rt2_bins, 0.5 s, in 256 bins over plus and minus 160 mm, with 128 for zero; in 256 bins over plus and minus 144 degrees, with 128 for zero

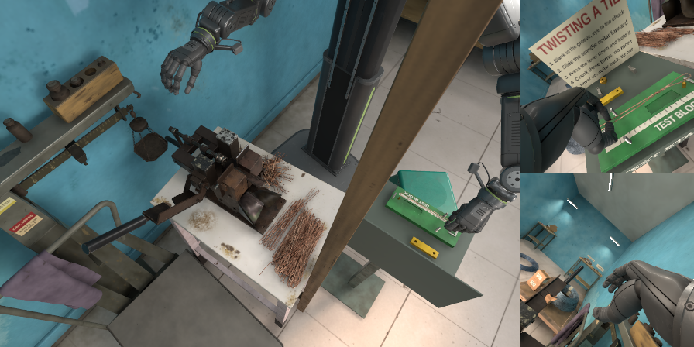R 536 -82 371, 64 18 -74, 72 20 67, 35, tips 12 15 105, 18 63 106, 3 63 105, -10 64 102, -23 65 92. L 178 576 80, 3 -18 -98, -99 -15 0, 0, tips 15 -30 90, 16 -45 92, 5 -37 54, -8 -35 48, -18 -35 44. Base. Camera 771 460 925, -33 -38 -87, -73 69 -2

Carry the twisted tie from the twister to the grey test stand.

0 128 128 128 128 128 128 142 128 128 128 128 128 128 128 128 128 128 128 128 128 128 128 129 127 122 128 128 128 255 128 128 128 128 128 128 128 128 128 128 128 128 128 128 128 128 128 128
